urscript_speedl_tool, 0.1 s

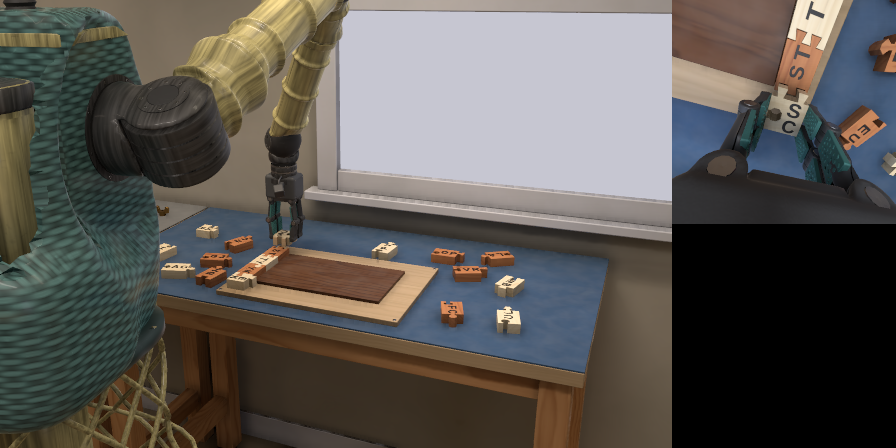R -132 611 1723, 0 100 0, -92 0 40, 43. Base. Camera 678, 0 33 95, 100 1 0

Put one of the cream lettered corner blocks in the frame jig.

speedl(in_tool([-0.001, -0.001, 0.017, 0.00, 0.00, 0.00]), a=5)
rq_move(179)
set_base([0.000, 0.000, 0.00])
